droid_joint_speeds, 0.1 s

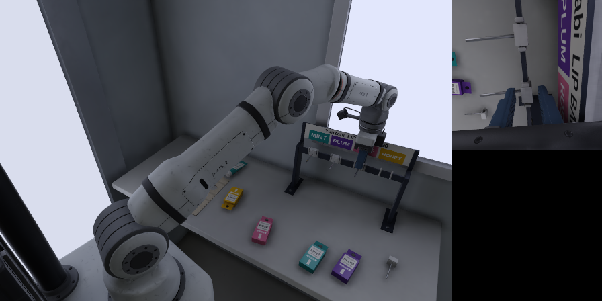R joints 14 57 55 0 69 -114, 751 -170 1029, -1 0 -100, 98 17 -1, 30. Torso joints 593. Base. Camera -60 -382 1594, 58 58 -57, 69 -72 -4

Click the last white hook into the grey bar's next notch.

[0.01, -0.12, 0.00, 0.00, 0.12, -0.01, 0.73, 0.000, 0.000, 0.000, 0.00]
